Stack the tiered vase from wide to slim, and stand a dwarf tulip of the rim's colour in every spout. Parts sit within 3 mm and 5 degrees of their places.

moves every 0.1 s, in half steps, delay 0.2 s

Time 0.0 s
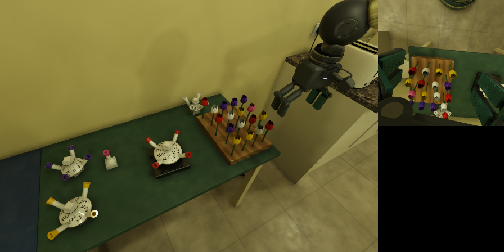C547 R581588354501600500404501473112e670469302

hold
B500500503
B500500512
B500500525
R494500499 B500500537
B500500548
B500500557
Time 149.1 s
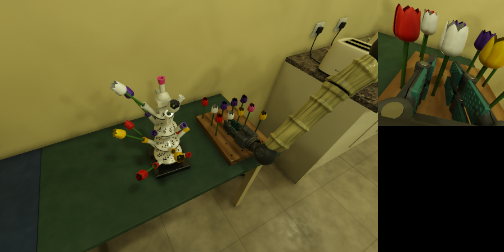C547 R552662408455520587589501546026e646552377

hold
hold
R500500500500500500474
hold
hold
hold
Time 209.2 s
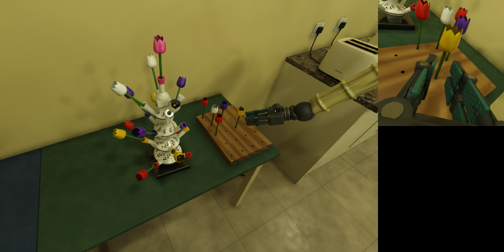C547 R578656414411541521523499597026e689532370

R452522511
R447522511e445518515
R461516510
R476508504
R491502501
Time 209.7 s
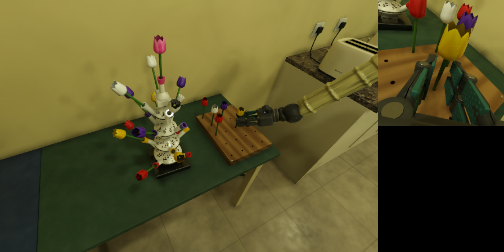C547 R566662417411540521522499597026e677538374

hold
R496500498
R496498498502500499474
hold
R502498499500500500500
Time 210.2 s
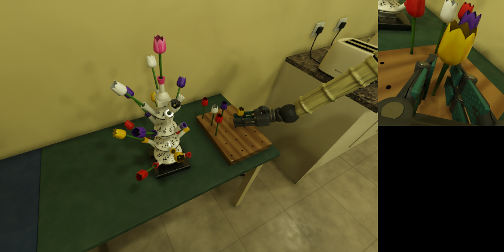C547 R565662417411540521522499597021e676538374

R502500499
hold
hold
R501488497
R501472497
R501450497
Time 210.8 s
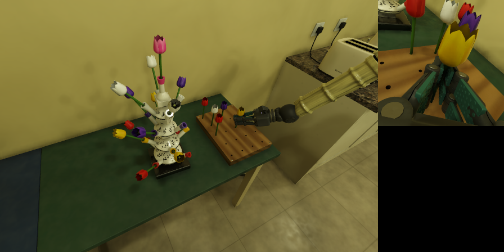C547 R565662417411540521522499597005e676538374

R498432494
R488424479492498506500
R477424462485496513500e514458488
R465428449481494518500
R458434441480494523500
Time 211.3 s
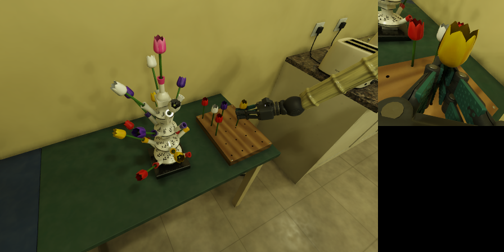C547 R564646414410538519522503598005e683527371

R454442442482496527500
R449452445484498530500
R443464452485498532500
R440472458487500535500
R435478462492500534500
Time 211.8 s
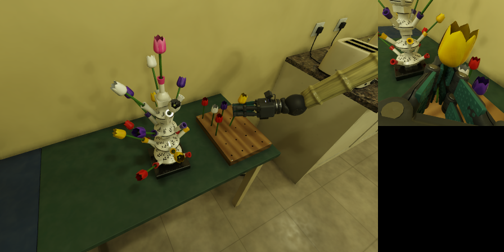C547 R553631400403522511516523596005e685527371

R432480467495500535500e450558519
R426480473495502535500e437554518
R421482476496502534500
R422482478500502532500
R432484481501502526500
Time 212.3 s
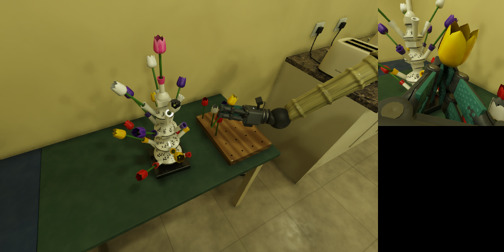C547 R535624390401491510507535594005e674541375

R448488487500502517500
R464492493501500512500
R479494495
R493498497
hold
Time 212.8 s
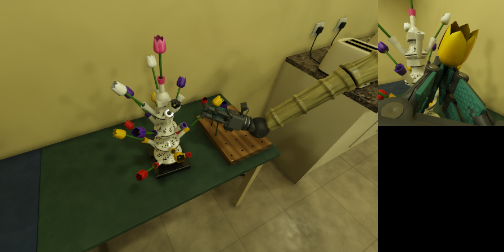C547 R519621386405471511500536593005e660552377

hold
hold
R501500502
R498502501
R488508501501498497500
R483514500499496496500
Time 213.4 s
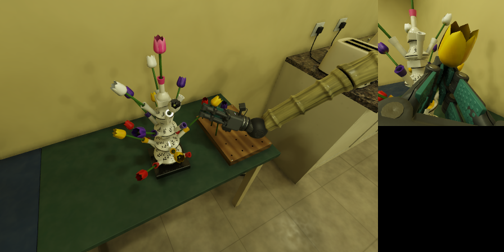C547 R518620386405471511500536593005e659552377

R482516495
R483518492
R482520491
R476522490
R472526487
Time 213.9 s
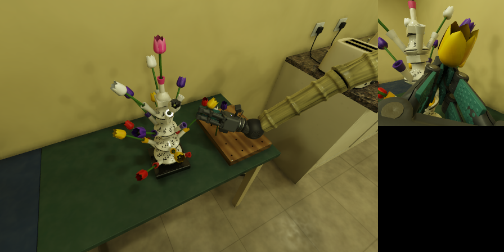C547 R514624386404472509499536593005e655554377

R473524489
R480518492
R488512493
R493508497
R496504498
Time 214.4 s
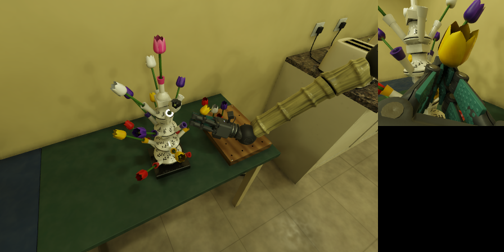C547 R508631383404472509499536593005e647560377

R498500497
R499498498
R500498500
hold
R500500500500500500520
